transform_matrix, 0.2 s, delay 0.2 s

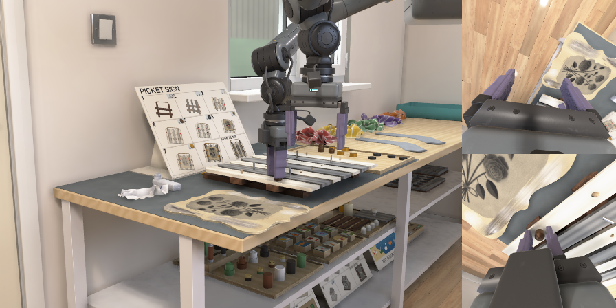R 392 88 63, 0 0 -100, 57 -82 0, 30. L 278 306 182, 0 0 -100, 98 -18 0, 94. Base. Camera 195 1368 354, 24 -95 -19, -97 -24 0
right matrix: 0.824 0.566 -0.002 0.392 0.566 -0.824 0.002 0.088 -0.001 -0.002 -1.000 0.063; gripper: 0.030
left matrix: 0.176 0.984 -0.002 0.278 0.984 -0.176 0.000 0.306 -0.001 -0.002 -1.000 0.182; gripper: 0.094
base: 0.000 0.000 0.000

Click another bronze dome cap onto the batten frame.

right matrix: 0.833 0.553 -0.001 0.387 0.553 -0.833 0.002 0.054 0.001 -0.002 -1.000 0.093; gripper: 0.033
left matrix: 0.176 0.984 -0.001 0.278 0.984 -0.176 0.000 0.305 0.000 -0.001 -1.000 0.182
